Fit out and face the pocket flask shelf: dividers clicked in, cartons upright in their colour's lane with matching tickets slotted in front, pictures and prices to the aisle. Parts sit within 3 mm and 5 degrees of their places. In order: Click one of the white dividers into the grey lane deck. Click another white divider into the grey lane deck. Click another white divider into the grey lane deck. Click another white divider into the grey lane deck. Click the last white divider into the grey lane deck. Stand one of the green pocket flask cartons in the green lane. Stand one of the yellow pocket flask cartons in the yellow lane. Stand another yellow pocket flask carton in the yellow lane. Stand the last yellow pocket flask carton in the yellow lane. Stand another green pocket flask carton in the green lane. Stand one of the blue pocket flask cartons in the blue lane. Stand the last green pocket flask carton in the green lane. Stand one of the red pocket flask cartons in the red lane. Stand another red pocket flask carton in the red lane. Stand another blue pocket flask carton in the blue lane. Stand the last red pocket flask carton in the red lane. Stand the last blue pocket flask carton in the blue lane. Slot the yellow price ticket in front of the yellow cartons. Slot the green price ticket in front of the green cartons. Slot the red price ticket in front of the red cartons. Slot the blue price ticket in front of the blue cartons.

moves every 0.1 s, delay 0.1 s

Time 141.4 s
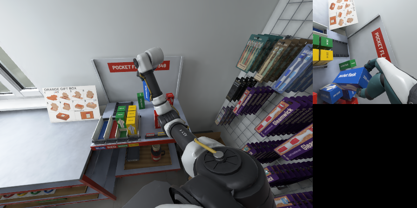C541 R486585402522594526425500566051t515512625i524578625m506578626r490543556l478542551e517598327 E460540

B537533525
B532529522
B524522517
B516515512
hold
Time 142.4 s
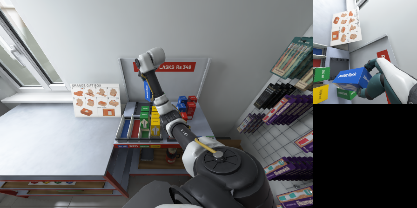C541 R488585402522594526425500566051t515512625i524578625m506578626r490543556l478542551e516598328 E460540

hold
hold
hold
R494497496500503500500
R484498493500507500500
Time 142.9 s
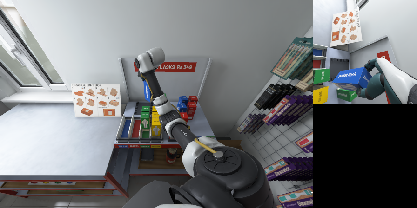C541 R488585402522594526425500566051t515512625i524578625m506578626r490543556l478542551e517598328 E460540

R467498488500514500500
R455499484500520500500
R446505480500524500500
R444514479500526499500
R447526481501526499500
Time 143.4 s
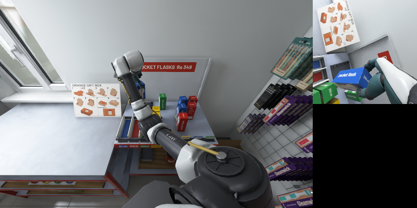C541 R469588395528594517448500586051t515512625i524578625m506578626r490543556l478542551e494598320 E460540

R450535483501526499500
R456543485500524499500
R461545486500521500500
R471542489501517500500
R479536492501514500500
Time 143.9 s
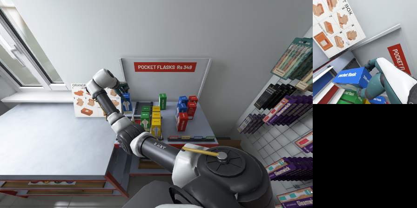C541 R446608388534594504487501599051t515512625i524578625m506578626r490543556l478542551e476596305 E460540

R489525495501510500500
R495514497500506501500
R499506498
hold
hold
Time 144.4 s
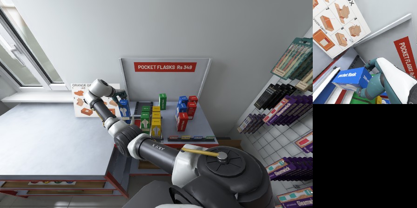C541 R442618387534594500500500600051t515512625i524578625m506578626r490543556l478542551e474596303 E460540

hold
hold
hold
R500497499
hold
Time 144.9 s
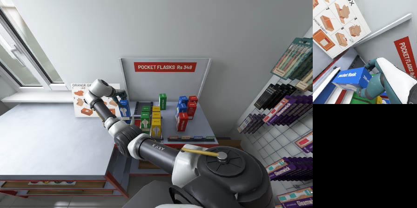C541 R442618387534594500500500600051t515512625i524578625m506578626r490543556l478542551e474596303 E460540

hold
hold
R500504499
R500511500500500499500
R501519500
R500522500501500499500
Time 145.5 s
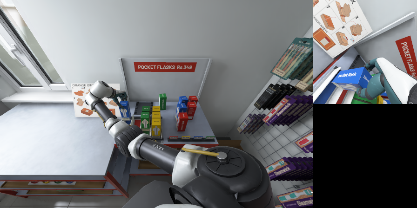C541 R442622387535594500500501600051t515512625i524578625m506578626r490543556l478542551e474596303 E460540

R500522499
R500519498
R500514498
R500511499
R500507499
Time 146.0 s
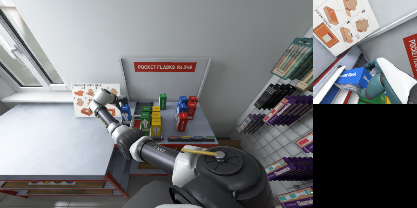C541 R442632387535594500500500600051t515512625i524578625m506578626r490543556l478542551e476600302 E460540

R500504498t499509499i500496500m500495499
R500500498t500503500i500499500m500498500
Rt501499500i500501500m500501500
Rt501497500i500503500m500503500
Rt500497500i500503500m500504500
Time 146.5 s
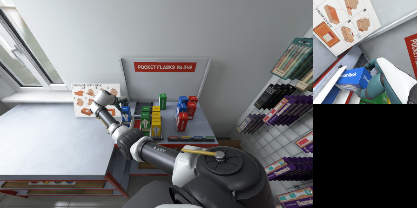C541 R442634388535594501500500600054t515511625i524579625m507579626r490543556l478542551e476600302 E460540

hold
Rt500500499i500502500m500502500r500498502l500499502
Rt500501500r500499504l500499503
Rr500498507l501498506
Rt500501500l501499503
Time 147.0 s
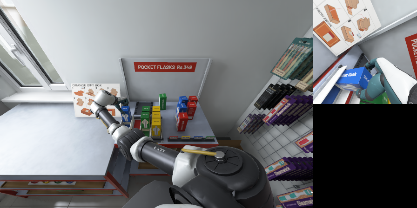C541 R442634387535594500500500600058t515509624i524583625m507583626r490542559l478541553e476600302 E460540

Rr500500504
Rr500500502l500500502
R500494499r500500502
R500487499500500501500
R503478500500499504500r500499501l500500501
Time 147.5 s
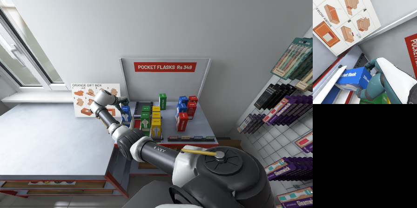C541 R442633387535594500500500600058t515510624i524583625m507583626r490541564l478540558e476600302 E460540

R509472503500498507500r500499501
R523473510500497509500t500494500i499506500m500506500
R540478521499496511500l501500501
R554486529499496511500t500496500i500505500
R561492534499496511500l500499501
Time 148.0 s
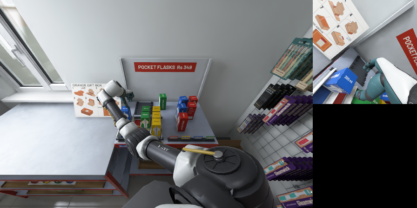C541 R453623394521598501495500600068t515505624i523588625m507588626r490540566l479540559e482604305 E460540

R562496534500496510500l500499501
R561497534500497509500
R561499533499498508500
R560500533499498507500
R560502533500498506500
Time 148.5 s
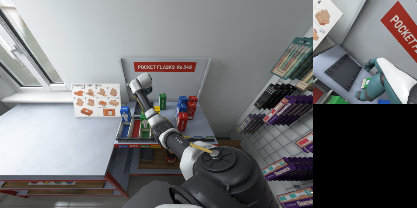C541 R483622412505600500489500599069t515505624i524589625m507589626r490540566l479539560e509608319 E460540

R559504533500498504500
R553506529500499503500
R543506524
R531504517
R520502511
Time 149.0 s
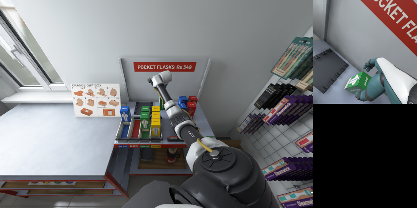C541 R509626427500600499487501599069t515505624i524589625m507589626r490540566l479539560e529601327 E460540

R511500504
hold
hold
hold
R500506499
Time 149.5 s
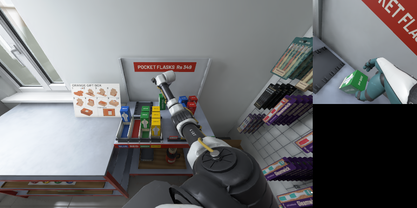C541 R513626429500600500487500599069t515505624i524589625m507589626r490540566l479539560e532599329 E460540

R500513499t500506500i500495500m500495500
R500515499501500499500
R500512499t500505500i500495500m500495500
R500509499t500505500i500495500m500495500
R500505498i500495500m500495500
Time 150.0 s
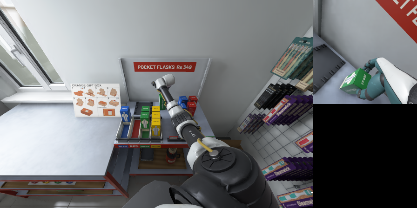C541 R513633430501600500487500599058t515510624i524584625m507584626r490540566l479539560e531601328 E460540

R500501498t500499500i500495500m500494500
R500499498i500495500m500494500
Rt500501500i500499500m500499500
Rt500508500i500499500m500499499l500500499
Rt500513500i499498500m500498499r500500497l501500497
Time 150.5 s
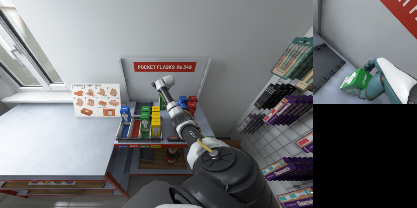C541 R513634430500600501487499599054t515509624i524578626m507578626r490540566l479539560e531601328 E460540

Rt500514499i499496500m500495499
Ri499495499r500500497l501501497
R500494499i500493499m499493499r500500497l501500497
R500486499500498500500r500500497l500500498
R499470498500495500500r500500497l500500498
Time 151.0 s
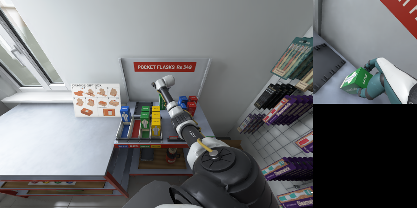C541 R513633429501600500487500599051t515513625i524579625m506579626r490540561l479539555e531601328 E460540

R499451496500490500500
R496437489500484500500r500501497l500501498
R492432479500480500500
R487436469500477501500
R483440461500475501500r499501499l500501499
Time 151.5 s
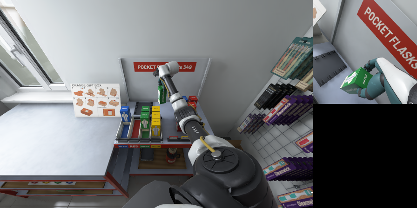C541 R511608424501600501464500593051t515513625i524579625m506578626r490540557l479540553e535595331 E460540

R480450454499473500500
R477460448499472500500
R475473442499471500500r500502499l500501499
R474486439499471500500
R472495437499470500500
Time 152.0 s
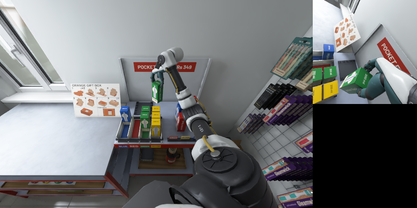C541 R500589400501600501425500566051t515512625i524579625m506578626r490542556l478542551e544592332 E460540

R471498436499471501500
R471498435498471501500
R471499435498472500500
R473499439499474500500
R475499445499477501500
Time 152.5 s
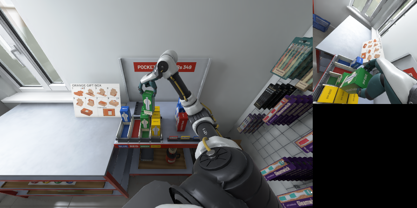C541 R487588369501600501403501523051t515512625i524579625m506578626r490543556l478542551e552595328 E460540

R480504456498482501500
R486513471498488501500
R493528484499494500500
R497543493
R499551497
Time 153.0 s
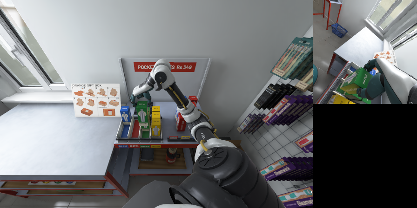C541 R480597354501600501400501500051t515512625i524579625m506578626r490543556l478542551e551602325 E460540

R499549499
R499539499
R499525498
R499513498
R499504499500500500500
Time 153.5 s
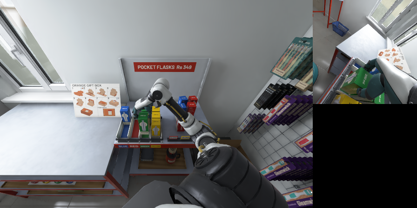C541 R480616354500600500400500500051t515512625i524579625m506578626r490543556l478542551e555612315 E460540

hold
hold
hold
hold
hold
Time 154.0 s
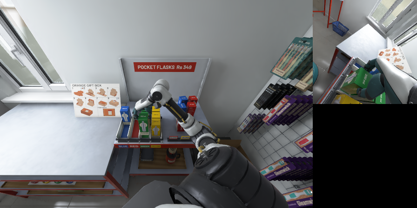C541 R480618354500600500400500500051t515512625i524579625m506578626r490543556l478542551e555612314 E460540

hold
R498498499
hold
hold
hold
R500504501
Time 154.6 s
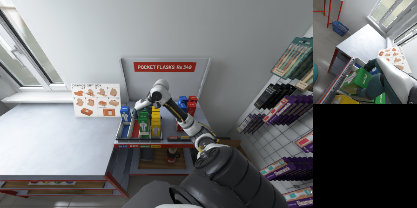C541 R480618354500600500400500500051t515512625i524579625m506578626r490543556l478542551e555613314 E460540

R500511504501500500500
R500519506
R500522505501500501500
R499522502
R499519500
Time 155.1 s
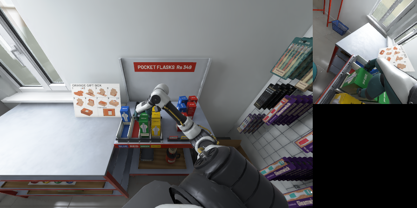C541 R480626356499600501400499500051t515512625i524579625m506578626r490543556l478542551e555615311 E460540

R499515499
R500510499
R500506499
R499504499t500509499i499496500m501495499
R499501499t500503500i500498500m500498500
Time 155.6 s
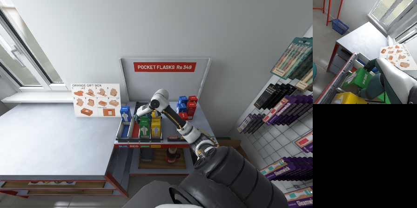C541 R480633357499600501400499500051t515512625i524579625m506578626r490543556l478542551e555618308 E460540

Rt500499500i500501500m500501500
Rt500497500i500504500m499504500
hold
hold
Ri500502500m500502500r500500501l500500501
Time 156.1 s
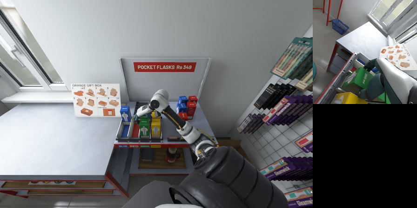C541 R480633357499600501400499500057t515510624i524582626m506582626r490543556l478542551e554619307 E460540

Ri500501500
hold
hold
R499497499
Rt500505500i500495500m501495500r500497509l501497508
hold
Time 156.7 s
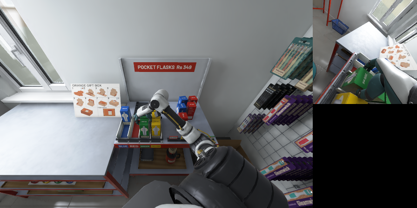C541 R480633357499600501400499500059t515509624i524583626m506584626r490543557l478542552e554619308 E460540

Rt500505500i500495500m500494500r500499507
Rt500501500i500499500m500499500
Rt500505500i500498500m500498499r500501500l500500499
Rt501510499i499496499m500496498r500500497l501500497
Rt501513498i499495499m500495498
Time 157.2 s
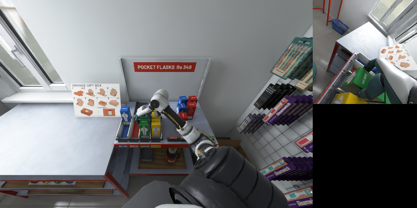C541 R480633357499600501400499500053t515511625i524579626m507579625r490541566l478539559e554619308 E460540

Rt501512499r500500497l501501497
Rt500512499i500493499m500493499r500500497
Rr500500497l500500498
Rr500500497l500500498
hold
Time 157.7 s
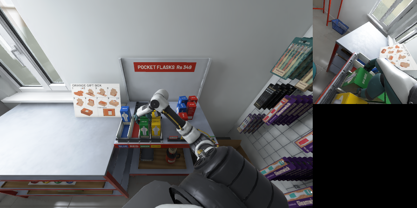C541 R480633357499600501400499500051t515513624i524578625m507579625r490540561l479540555e554619308 E460540

R500496499m499494499r500501497l500501498
R500493499
R499492499
R499493498i499494500r500501498l500501498
R499495498
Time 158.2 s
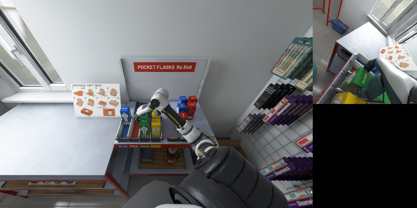C541 R480631357499600501400499500051t515512624i524578625m506578625r490541557l479541552e554618308 E460540

hold
Rr499502499
hold
hold
hold
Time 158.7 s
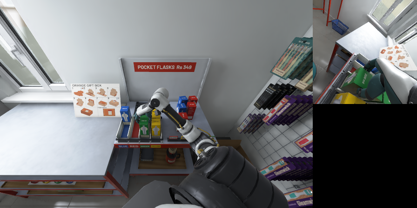C541 R480631357499600501400499500051t515512624i523579626m506578625r490543556l478542551e555618309 E460540

hold
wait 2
R499499500
R499499500499500500500
R499500500
R499502499499500500500
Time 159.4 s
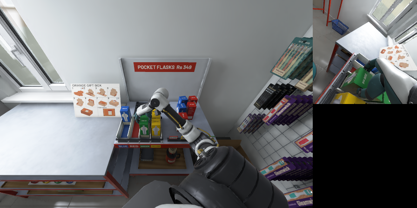C541 R480631357499600501400499500051t515512624i523579626m506578625r490543556l478542551e554618309 E460540

R499504499
R500505499t500509499i500496499m500496499
Rt500503500i500499500m500499500
Rt500499500i500501500m500501500
Rt500497500i500503500m500503500
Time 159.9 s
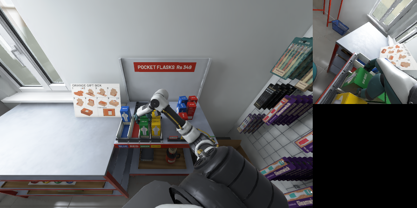C541 R480633357499600500400499500052t515512624i523579625m506579625r490543556l478542551e554619308 E460540

Rt500497500i500503500m500503500
hold
Rt500499500i500502500m500502500r500499501l500500501
Ri500501500m500501500
hold
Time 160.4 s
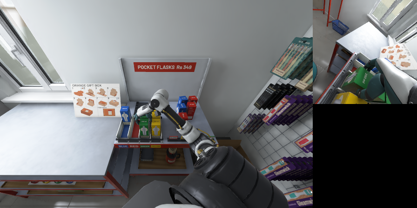C541 R480633357499600500400499500058t515509624i523583625m506583625r490543556l478542551e554619308 E460540

hold
R499490499
R500482499
R502476503r500500502l500500501
R507477509500501500500t500495500i500506500m500506500r500497503l501497503
R518480524500505500500r500498506l501499503
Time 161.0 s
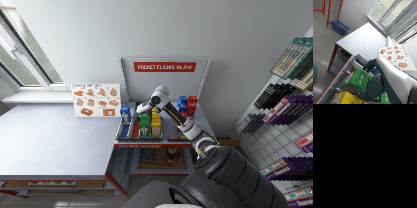C541 R481627358499600500400499500059t515509624i524583625m506583625r490542558l478541552e555616311 E460540

R530487538500510500500r500500504l501498504
R540492548500517500500r500500503l501498503
R544496552500522500500r500500502l501499503
R546498551500526500500r500500502
R546499549500528500500r500500502
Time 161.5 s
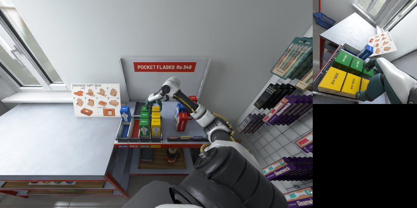C541 R498623379499600499403499526069t515504624i524589625m506589625r490540564l479538558e569600317 E460540

R547498547501529499500r500500502l500500501
R547498546501529499500l500500501
R548499545501529500500
R548500544500529500500
R550500543501530499500
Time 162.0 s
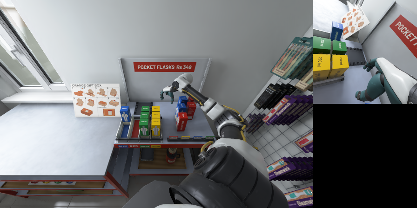C541 R522623403499600500428499569070t515504624i524589625m506589625r490540566l479539559e578589318 E460540

R550500541501531499500
R550500539501530499500
R549500536500528499500
R543500530500524499500
R534500524500520499500
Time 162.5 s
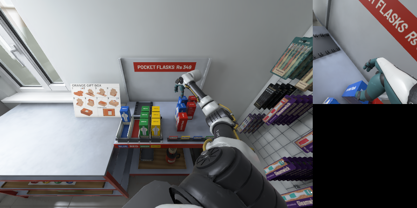C541 R548623424499600500470500595070t515504624i524589625m506589625r490540566l479539559e570591322 E460540

R523500516500513498500
R514500509500507498500
hold
R501499499
R499498498501500500500
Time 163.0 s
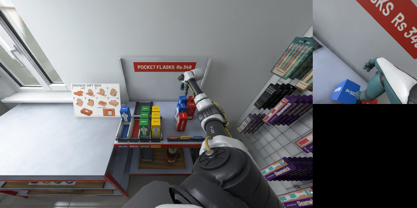C541 R557623431500600500487500599070t515504624i524589625m506589625r490540566l479539559e561590327 E460540

hold
hold
B497499500
B490495500
B480491500
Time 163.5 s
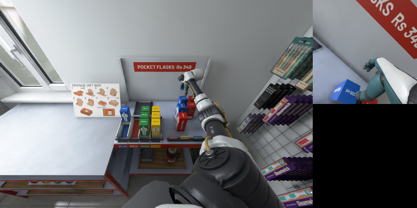C541 R558623431500600500487500599070t515504624i524589625m506589625r490540566l479539559e562590327 E460540

B471487500
B467485500
B468485500
B474488500
B483492500
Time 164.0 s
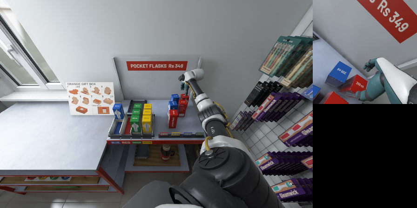C541 R557623431500600501487499599070t515504624i524589625m506589625r490540566l479539559e559590328 E460540

hold
hold
hold
hold
hold
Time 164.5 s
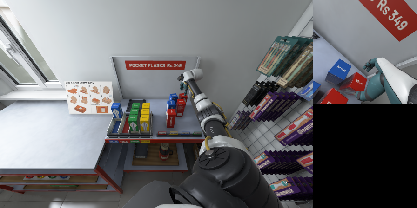C541 R557623431500600500487500599070t515504624i524589625m506589625r490540566l479539559e562590327 E460540

hold
hold
hold
hold
R499505498
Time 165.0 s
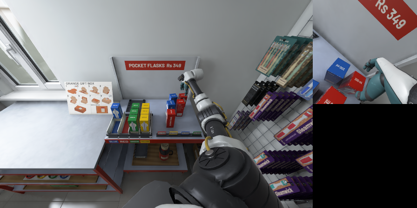C541 R557623431500600500487500599070t515504624i524589625m506589625r490540566l479539559e561590327 E460540

R500512498
R500517497
R500517497t500505500i500495500m500495500
R499516497
R499512497t500505500i500495500m500495500
